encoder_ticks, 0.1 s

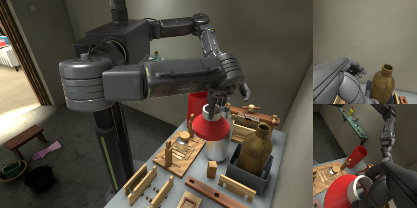R joints 122 66 -122 105 134 -65 -65, 449 -241 412, 0 0 -100, -1 100 0, 51, tips 13 8 105, 17 71 105, 3 72 105, -11 66 102, -24 68 92. L joints 94 31 -111 108 30 -39 136, 556 -32 343, 9 -69 -71, -99 -13 0, 60, tips 13 -3 104, 18 -76 105, 3 -76 106, -11 -76 102, -23 -78 91. Torso joints 868. Base. Camera 426 -746 769, -25 79 -56, 96 27 -5
3431,2795,662,3240,3577,1303,1312,51,13,8,105,17,71,105,3,72,105,-11,66,102,-24,68,92,3120,2406,785,3277,2388,1600,3590,60,13,-3,104,18,-76,105,3,-76,106,-11,-76,102,-23,-78,91,868,0,0,2048

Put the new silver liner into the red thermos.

3434,2794,663,3238,3578,1300,1314,36,12,28,103,17,58,104,3,67,104,-11,64,102,-24,68,92,3126,2506,759,3357,2363,1691,3545,60,13,-3,104,18,-76,105,3,-76,106,-11,-76,102,-23,-78,91,867,0,0,2048
